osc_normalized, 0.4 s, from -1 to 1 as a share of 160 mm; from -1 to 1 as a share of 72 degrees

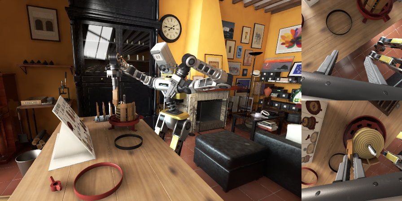R 546 -50 314, 0 0 -100, -90 -44 0, 10. L 404 333 306, 20 -43 -88, -91 -42 0, 62. Base. Camera 998 864 425, -64 -74 -20, -76 65 2

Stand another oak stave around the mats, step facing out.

[-0.002, 0.108, -0.484, 0.002, -0.004, -0.095, 1.00, 0.000, 0.000, 0.000, 0.000, 0.000, 0.000, -0.12, 0.000, 0.000, 0.000]
